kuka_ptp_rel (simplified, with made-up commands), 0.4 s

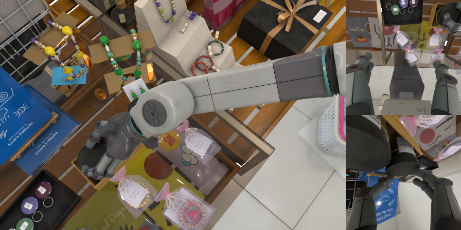R joints -44 139 28 103 -11 20 36, 617 -115 100, 37 60 -71, -76 64 15, 40, tips 0 -28 145, 12 30 147, -12 28 147. L joints 124 27 -98 85 -65 97 -32, 488 53 240, 0 0 -100, 0 -100 0, 126, tips 0 75 145, 12 -74 147, -12 -74 147. Torso joints 284. Camera 396 -119 742, 23 -27 -94, -74 -67 1

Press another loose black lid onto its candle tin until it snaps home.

R: PTP_REL {A1 4.97, A2 -4.07, A3 -3.19, A4 0.59, A5 -1.21, A6 4.40, A7 -0.87}
R: GRIP(41.3)
R: SET_thumb({thumb_x 0.0, thumb_y 1.9, thumb_z -0.7})
R: SET_index({index_x 0.0, index_y 2.5, index_z -0.4})
L: PTP_REL {A1 0.17, A2 0.21, A3 0.12, A4 0.70, A5 0.05, A6 -0.08, A7 0.49}
